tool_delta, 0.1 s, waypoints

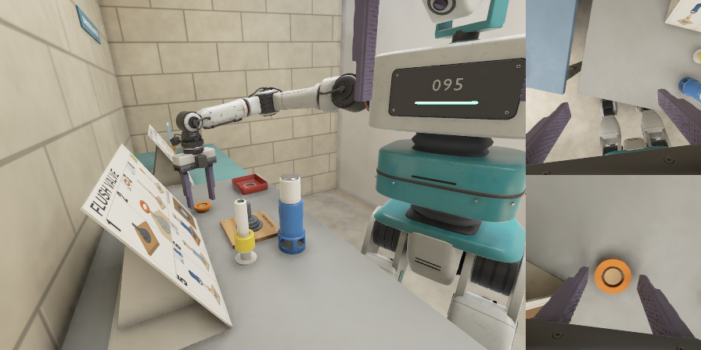R -226 345 770, 0 100 0, 69 0 73, 72. L 167 12 265, 0 100 0, -69 0 72, 128. Camera 383, -2 33 94, 100 6 0

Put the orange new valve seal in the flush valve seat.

R500500517500501499460 L500500500
